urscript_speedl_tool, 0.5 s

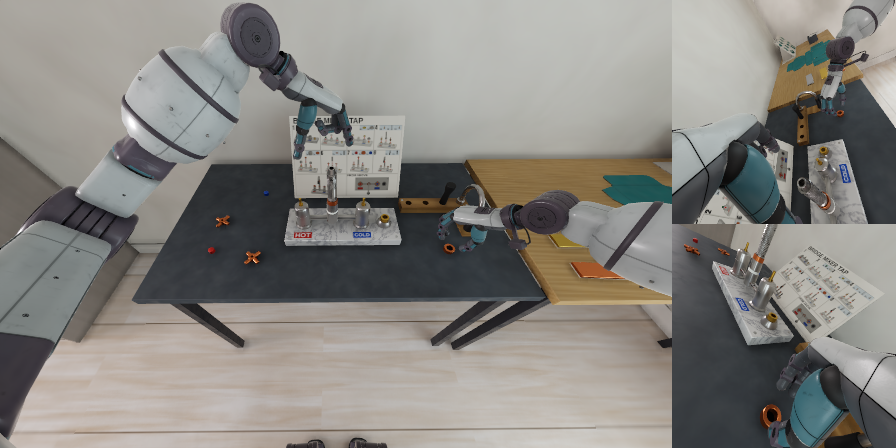R 375 577 419, -2 100 3, -63 -3 77, 46, tips 21 25 153, 34 91 155, 9 91 154. L -29 306 513, 0 100 0, -91 0 -41, 84, tips 22 13 152, 21 -128 153, 8 -54 93. Base. Head 0 50. Camera 1413, 0 77 64, 100 0 0

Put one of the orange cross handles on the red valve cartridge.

speedl(in_tool([0.000, 0.000, 0.000, 0.00, 0.00, 0.00]), a=5) # right
rq_move(157) # right
set_thumb([0.000, 0.000, 0.000]) # right
set_index([0.000, 0.000, 0.000]) # right
set_middle([0.000, 0.000, 0.000]) # right
speedl(in_tool([-0.086, 0.164, 0.107, 0.02, 0.00, 0.04]), a=5) # left
rq_move(146) # left
set_thumb([0.001, -0.036, -0.001]) # left
set_index([0.000, 0.035, -0.001]) # left
set_middle([0.000, 0.000, 0.000]) # left
set_base([0.000, 0.000, 0.000])
set_head([0.00, 0.00])
